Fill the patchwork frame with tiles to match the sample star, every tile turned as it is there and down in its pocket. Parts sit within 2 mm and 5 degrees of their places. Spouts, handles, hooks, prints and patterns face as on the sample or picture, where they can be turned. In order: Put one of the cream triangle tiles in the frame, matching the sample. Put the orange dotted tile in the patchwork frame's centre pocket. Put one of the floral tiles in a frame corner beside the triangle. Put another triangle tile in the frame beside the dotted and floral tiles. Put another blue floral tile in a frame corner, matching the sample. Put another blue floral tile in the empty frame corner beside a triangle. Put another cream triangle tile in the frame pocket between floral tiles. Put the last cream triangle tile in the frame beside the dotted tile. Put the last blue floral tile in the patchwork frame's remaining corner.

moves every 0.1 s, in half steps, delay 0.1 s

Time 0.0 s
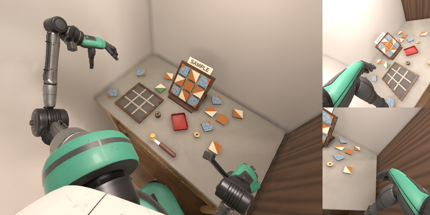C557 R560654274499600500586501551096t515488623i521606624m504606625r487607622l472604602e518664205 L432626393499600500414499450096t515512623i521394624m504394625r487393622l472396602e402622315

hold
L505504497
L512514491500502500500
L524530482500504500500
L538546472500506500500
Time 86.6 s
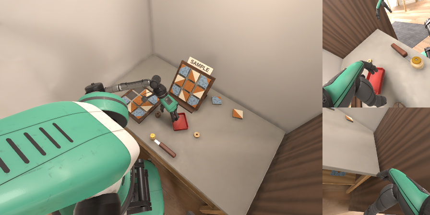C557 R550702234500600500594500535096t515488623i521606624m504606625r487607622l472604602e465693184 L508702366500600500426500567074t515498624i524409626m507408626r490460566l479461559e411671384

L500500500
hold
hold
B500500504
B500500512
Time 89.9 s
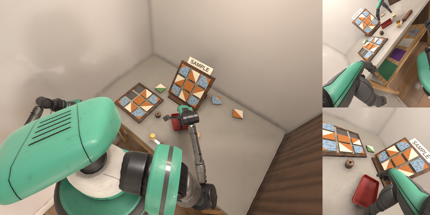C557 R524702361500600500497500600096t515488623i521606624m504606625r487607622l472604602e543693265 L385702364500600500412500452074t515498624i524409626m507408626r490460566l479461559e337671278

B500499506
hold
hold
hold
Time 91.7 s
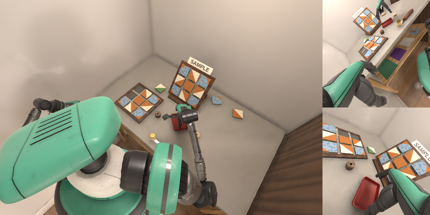C557 R525702362500600500497500600090t515493624i523596625m506600625r490540567l479539560e544693266 L384702363500600499413500451074t515498624i524409626m507408626r490460566l479461559e337671277

R580502515500508500500t500505500i501497500m500495500
R597502519500510500500t500504500i500497500l500500499
R608504520500512500500t500517501i499490501m500494500r500501498l500500498
R613504521502512500500t500501500i500499500m500499500r500500499l500499500
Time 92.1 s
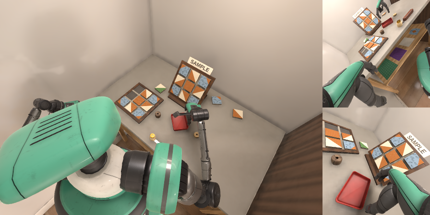C557 R542703365500600500502500600075t515502625i524590625m506593625r490540566l478539560e548690266 L384702363500600499413500451074t515498624i524409626m507408626r490460566l479461559e337671277

R613504521502512500500t500498500i500503500
R613502521500512500500t500494499r500500501
R613502521500512500500
R614502521502510500500
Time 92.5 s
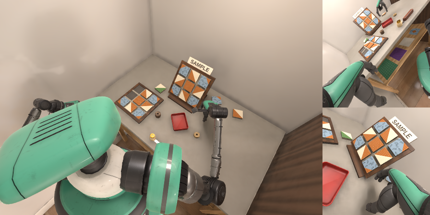C557 R566704369499600500511501599073t515503625i524591626m506592625r490540566l478539560e553687270 L384702363500600500413500451074t515498624i524409626m507408626r490460566l479461559e337671277

R614502519501510498500
R614502519500512498500
R613504521500512500500
R613504521502512500500
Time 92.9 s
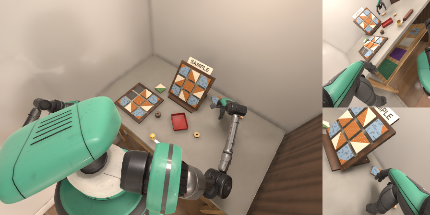C557 R590705373499600499518501598074t515502624i524591626m506592625r490540566l478539560e559681278 L384702363500600500413500451074t515498624i524409626m507408626r490460566l479461559e337671277

R610506520501512498500
R599510518501510498500
R582514515501508498500
R554518509500506498500
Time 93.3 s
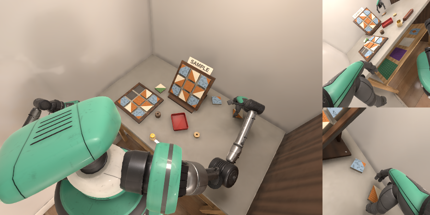C557 R612707377499600500525500597074t515502624i523591626m506592625r490540566l478539560e563674287 L384702363500600500413500451074t515498624i524409626m507408626r490460566l479461559e337671277

R528518505500504498500
R509512504
hold
hold
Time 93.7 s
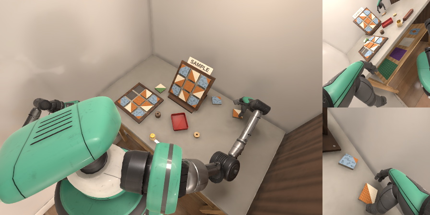C557 R617710378500600500527500596074t515502624i523591626m506592625r490540566l478539560e563673289 L384702363500600499413500451074t515498624i524409626m507408626r490460566l479461559e337671277

hold
hold
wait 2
R501516498
R505532495
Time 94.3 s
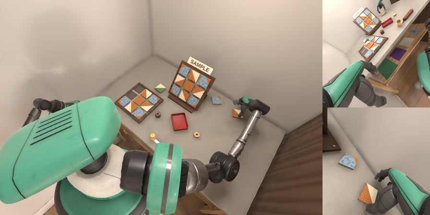C557 R617711378500600500527500596074t515502624i523591626m506592625r490540566l478539560e563673289 L384702363500600499413500451074t515498624i524409626m507408626r490460566l479461559e337671277

R505538495
R504532499
R500526500
R498518500
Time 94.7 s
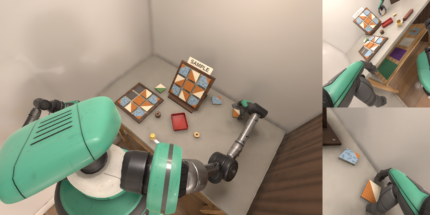C557 R618719377500600500527500596074t515502624i523591626m506592625r490540566l478539560e562674289 L384702363500600499413500451074t515498624i524409626m507408626r490460566l479461559e337671277

R500512500
R500508500
R500504500
hold
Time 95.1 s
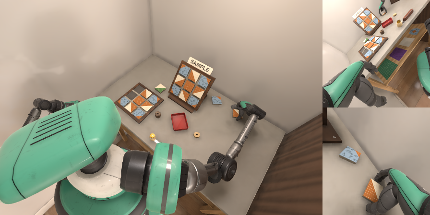C557 R618721377500600500527500596074t515502624i523591626m506592625r490540566l478539560e561675289 L384702363500600499413500451074t515498624i524409626m507408626r490460566l479461559e337671277

hold
R502502500
R502504500502502500500
hold
R500500500500500500500
